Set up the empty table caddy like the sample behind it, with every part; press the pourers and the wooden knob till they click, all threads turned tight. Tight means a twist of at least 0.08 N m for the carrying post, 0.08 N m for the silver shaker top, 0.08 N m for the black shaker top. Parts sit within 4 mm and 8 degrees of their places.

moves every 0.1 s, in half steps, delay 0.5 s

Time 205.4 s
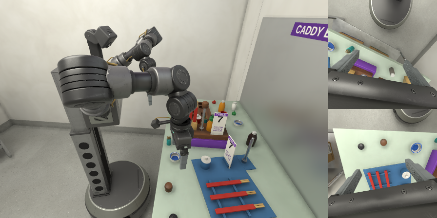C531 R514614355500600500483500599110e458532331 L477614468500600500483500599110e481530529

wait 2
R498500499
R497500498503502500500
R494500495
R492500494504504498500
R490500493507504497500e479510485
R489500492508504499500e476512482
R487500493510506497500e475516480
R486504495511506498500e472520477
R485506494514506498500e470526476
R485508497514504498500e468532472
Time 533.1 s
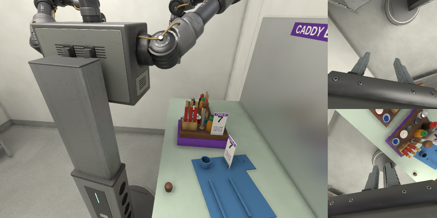C531 R522559476500600499573500432018e568475436 L408560513500600500425500434060e348476509

L501500498 B500500422
B500500419
B500500418
B500500416
B500500415
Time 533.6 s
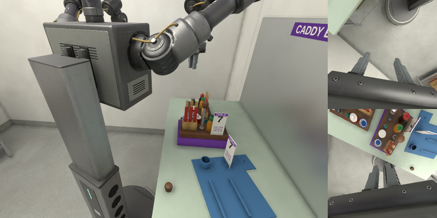C531 R540559449500600499552500415018e573475398 L440560515500600500410500456060e381476528

B500500415
B500500416
B500500416
B500500416
B500500417
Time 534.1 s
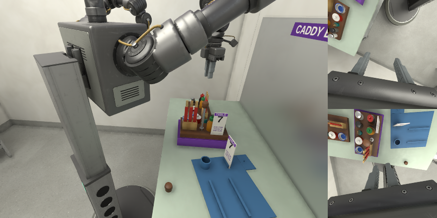C531 R550559416500600500526500404018e569475363 L473560508500600500401500483060e416476536

B500500419
B500500422
B500500423
B500500427
B500500430
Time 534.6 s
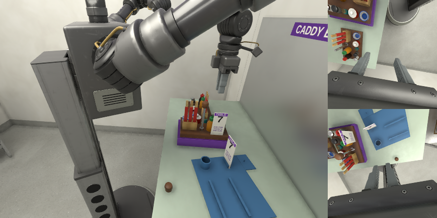C531 R550559374499600500491500400018e546475314 L510560487500600500402500519060e470476532

B500500433
B500500436
B500500441
B500500445
B500500451
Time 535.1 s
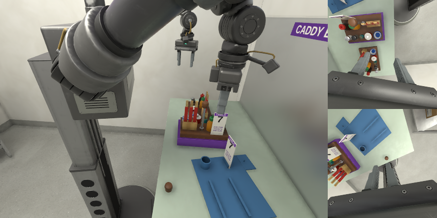C531 R538559342499600500463500407018e518475285 L532560461500600500411500546060e507476516

B500500455
R500500503e498492503 B500500459
B500500465
L499500502 B500500471
B500500476
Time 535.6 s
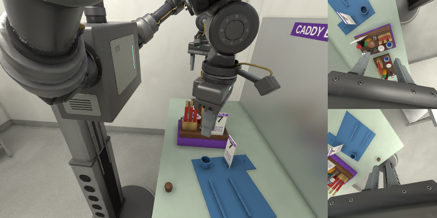C531 R525559322499600500445500416018e496475271 L543560440500600500422500563060e527476501

R500498503 L500500503 B500500482
L500500503 B500500488
B500500494
R502500501
hold
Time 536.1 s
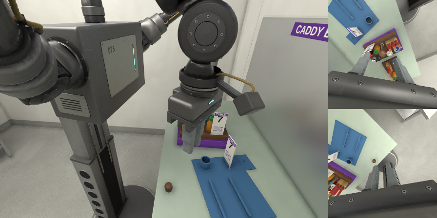C531 R513559309499600500434500425018e474474263 L548560424500600500432500574060e543476484

hold
hold
hold
L510518490500492500474e505500486
L524540480500482500500e514504471
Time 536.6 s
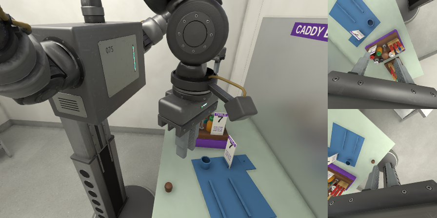C531 R511559308499600500432500427018e471474263 L549560421500600500434500575060e545476482

L538566468500470500500e530526455
L548588461500462497500e544550446
L554602455500456497500e552574441
L558608453500454497500e552586441
L557610452500452497500e545586438
L557608452500452497500
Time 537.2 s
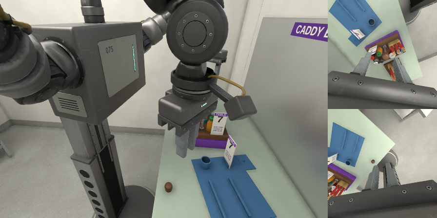C531 R511559308500600500432500427018e471474263 L551564419500600500429500571048e546476478

L557608452498452496500
L557608452498452496500
L553602454497456498500
L547592460497460498500
L533568472498470496500
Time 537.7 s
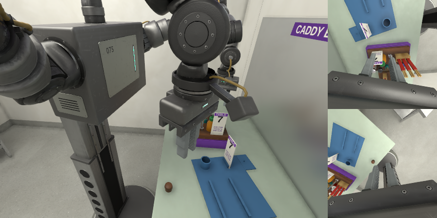C531 R512559308499600500432500427018e471474263 L565591407501600501407501537034e559495462

L520544482500482497500
L510520493498490499500
hold
hold
hold
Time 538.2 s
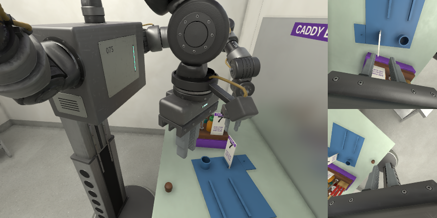C531 R512559308499600500432500427018e471474263 L580619395502600500400502496034e564518446

L498518499500502500500
L498536499
L498542499
L502534501501500498500
L499520502
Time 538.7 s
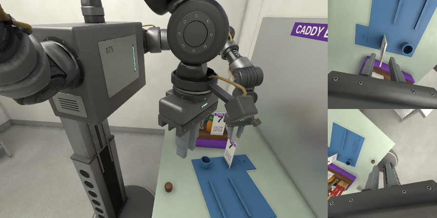C531 R511559308499600500432500427018e471474263 L582624393503600500401503487034e564523443

L500506500
hold
hold
L498500499500500500466
hold
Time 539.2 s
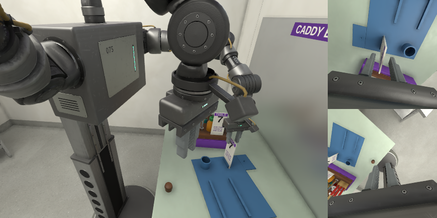C531 R512559308499600500432500427018e471474263 L582632393503600501401503488034e564529441

hold
hold
hold
hold
L500496500
L500480500
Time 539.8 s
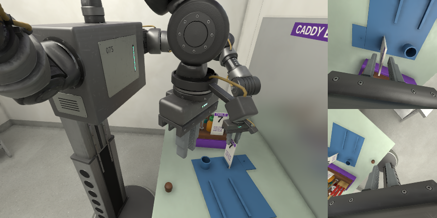C531 R512559308499600500432500427018e471474263 L582633393504600501401504488014e564530441

L500462503500498500500
L505448506500490500500
L512444514500478500500
L530452534497466500500e501466530
L549462555497454500500e502476546
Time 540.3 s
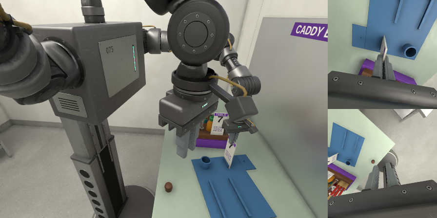C531 R512559308499600500432500427018e471474263 L582632393504600501401504488003e564529441

L563452570497446500500
L567438581499440502500
L568446591500438500500
L566468600500438500500
L566490607498438499500
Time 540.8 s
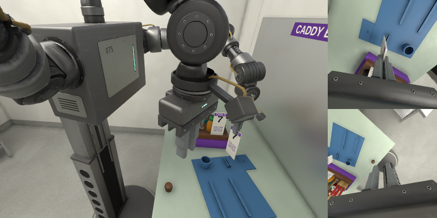C531 R511559307499600500432500427018e471474263 L589619400503600500407503464003e564520449

L561508611498438499500
L553516617500438500500
L545516622500438500500
L534516623500438500500
L524516624498438499500
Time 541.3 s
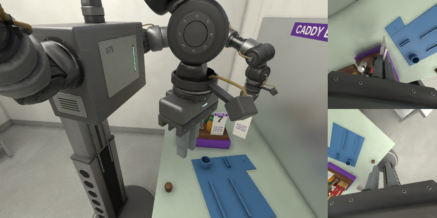C531 R511559308499600500432500427018e471474263 L605608422502600500438501422003e564516461

L514516624498440499500
L506516628500438500500
L495516630500438500500
L483516629500438500500
L473516626499438502500
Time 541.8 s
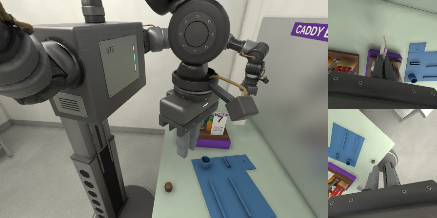C531 R512559308499600500432500427018e471474263 L618613458502600500499500400003e562524476

L465514623500438500500
L456514619500440500500
L450514617500440500500
L442514614500438500500
L437514610499438502500
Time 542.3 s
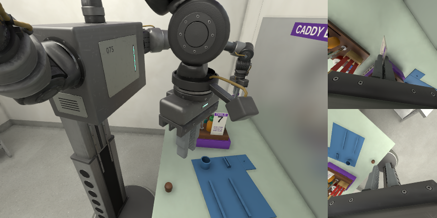C531 R512559308499600500432500427018e471474263 L617617490501600500550499413003e558529488

L437514600499444502500
L441516585502450501500
L457516560502462501500
L471512536500476500500
L485506517500488500500
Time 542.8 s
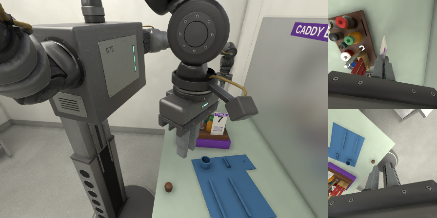C531 R512559308499600500432500427018e471474263 L604621522501600500590499456003e548533507

hold
hold
hold
hold
hold
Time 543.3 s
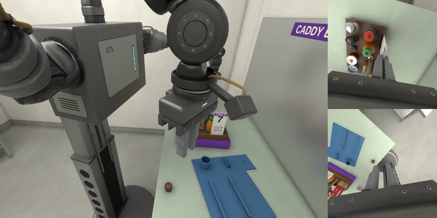C531 R511559308499600500432500427018e471474263 L592625540500600500600500491003e539536518

L498502499
L496506499
L494508498
L494508498
L497508500
L500510500
L501512498
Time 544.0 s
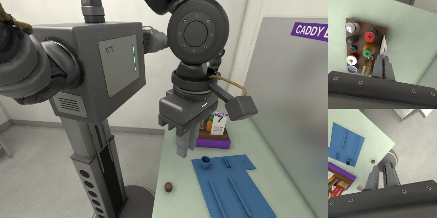C531 R511559308499600500432500427018e471474263 L592626540500600500600500491003e538536519

L501510498
L503510500499500502500
L504508501e516506482
L506508499502500501500e515502486
L503510500
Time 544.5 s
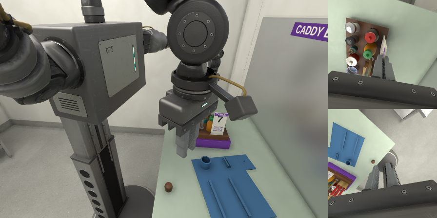C531 R511559308499600500432500427018e471474263 L591628540500600500600500491003e537537519

L501512498
L500508500
hold
L502500501
hold
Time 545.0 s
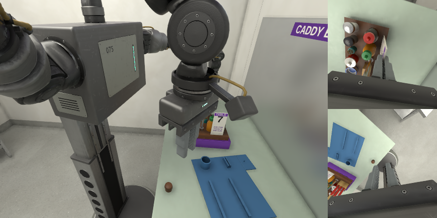C531 R511559308499600500432500427018e471474263 L592631540498600500600502491003e541539515

hold
L500500500498500499515
hold
hold
hold
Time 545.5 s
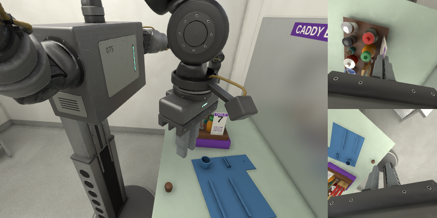C531 R511559308499600500432500427018e471474263 L591633540498600500600502491003e541540514

L500500500
hold
L500492500
L500478500
L500464500
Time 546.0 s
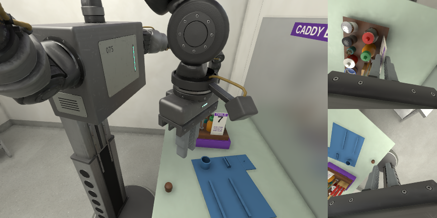C531 R511559308499600500432500427018e471474263 L592633540499600500600501491018e541540515

L498452499
L494450491
L489462477
L481474462
L470480439
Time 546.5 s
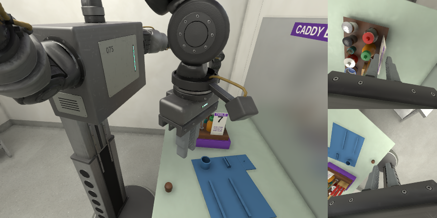C531 R512559308499600500432500427018e471474263 L592630540499600500600501491018e540538516

L463476421
L457464412
L455458406e470478525
L454460403e482474514
Re502498501 L454466400e494474505
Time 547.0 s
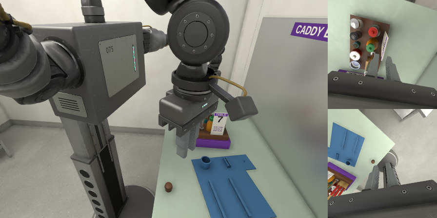C531 R512559308499600500432500427018e471474263 L589620533499600500600501491018e531531525

L453474397e502474497
L452478399499500502500e511476491
L451478398e521472481
L451478398e529472477
L451476398e537468470
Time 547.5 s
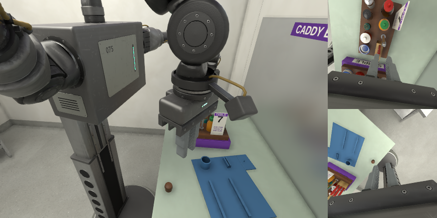C531 R511559308499600500432500427018e472474263 L578611512500600500600500491018e524527531

L452476396e547462455
L452478396e552464449
L452478396e557460435
L452478396e560452425
L450480395e562456411
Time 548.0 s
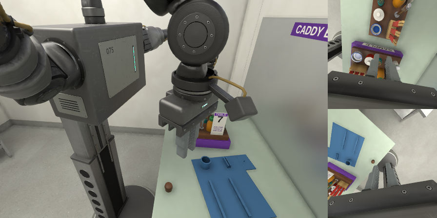C531 R511559308499600500432500427018e471474263 L564604482500600500600500491018e530518526

L449488396499500502500e561464399
L451506398e562480387
L454530403e561504381
L458550408e557528376
L460562412e548542372
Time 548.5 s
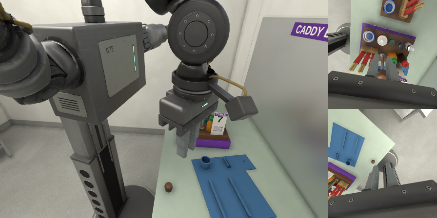C531 R512559308499600500432500427018e471474263 L552598457500600500600500491018e542509512

L461566415
L459564416
L459564416
L461564415
L461564415
